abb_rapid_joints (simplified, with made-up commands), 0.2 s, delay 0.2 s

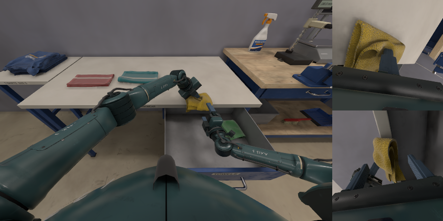R joints 35 54 -77 112 -47 -59 19, 521 -217 819, 100 5 -8, -9 2 -100, 90. L joints 75 -13 -75 31 -92 48 54, 625 -182 848, 27 -63 -73, 23 -69 68, 0. Torso joints 324. Base. Head 0 46. Camera 110 0 1254, 70 0 -72, 0 -100 0
T_ROB_R: MoveAbsJ [34.9,53.9,-77.4,112.3,-47.4,-58.8,18.6], v10, fine, tool0;
T_ROB_R: g_MoveTo 89.9;
T_ROB_L: MoveAbsJ [74.8,-13.3,-75.3,31.2,-91.8,47.7,54.4], v10, fine, tool0;
T_ROB_L: g_MoveTo 0.0;
Set_torso [324.3];
Set_base [0.0,0.0,0.0];
Set_head [0.0,45.8];

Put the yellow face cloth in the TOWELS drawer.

T_ROB_R: MoveAbsJ [34.7,51.8,-77.1,108.3,-51.5,-58.3,21.3], v80, fine, tool0;
T_ROB_L: MoveAbsJ [74.7,-13.5,-75.3,30.8,-91.8,47.7,54.2], v10, fine, tool0;
Set_base [-0.2,0.0,0.0];
Set_head [-0.1,45.8];
